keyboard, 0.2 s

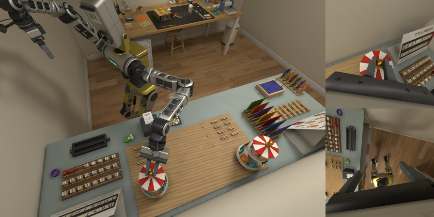R -588 418 652, 0 100 0, -70 0 71, 110. L -63 656 129, -21 71 -68, -96 0 29, 21. Base. Camera 921, -2 82 58, 100 2 0

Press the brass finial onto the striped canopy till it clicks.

L> f1 x21
